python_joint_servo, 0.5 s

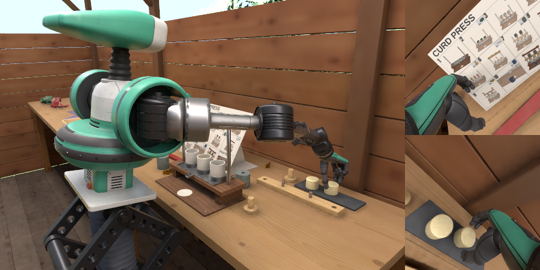R joints 93 32 -110 53 -109 40 -146, 714 -299 54, -1 -17 -99, 100 0 -1, 58, tips 15 10 125, 24 83 126, 6 83 125, -10 41 66, -21 39 59. L joints 43 88 -41 97 87 -47 1, 513 462 152, 0 0 -100, -99 14 0, 69, tips 15 -5 125, 23 -89 125, 6 -89 126, -10 -40 66, -22 -39 59. Torso joints 236. Base. Camera -267 -839 553, 56 78 -28, 81 -59 -3
right.servo_j([1.617, 0.564, -1.922, 0.918, -1.909, 0.699, -2.546])
right.gripper.move(0.058)
right.move_thumb(0.015, 0.010, 0.125)
right.move_index(0.024, 0.083, 0.126)
right.move_middle(0.006, 0.083, 0.125)
right.move_ring(-0.010, 0.041, 0.066)
right.move_little(-0.021, 0.039, 0.059)
left.servo_j([0.743, 1.534, -0.714, 1.699, 1.518, -0.822, 0.012])
left.gripper.move(0.069)
left.move_thumb(0.015, -0.005, 0.125)
left.move_index(0.023, -0.089, 0.125)
left.move_middle(0.006, -0.089, 0.126)
left.move_ring(-0.010, -0.040, 0.066)
left.move_little(-0.022, -0.039, 0.059)
torso.move(0.236)
base.move(0.000, 0.000, 0.000)

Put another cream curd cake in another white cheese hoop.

right.servo_j([1.595, 0.552, -1.925, 0.895, -1.919, 0.675, -2.538])
right.gripper.move(0.056)
right.move_thumb(0.015, 0.013, 0.125)
right.move_index(0.024, 0.081, 0.126)
right.move_middle(0.006, 0.081, 0.125)
left.move_ring(-0.010, -0.040, 0.065)
left.move_little(-0.021, -0.039, 0.059)
